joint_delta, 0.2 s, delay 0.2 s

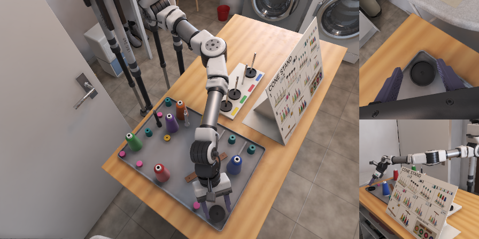R joints -6 90 98 58 111 50 -41, 982 -311 67, 59 -24 -77, -37 -93 0, 62. Torso joints 687. Base. Camera 1020 -397 820, -45 23 -86, 60 79 -11

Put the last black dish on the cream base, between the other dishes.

R501492504497506491498500 B500500500
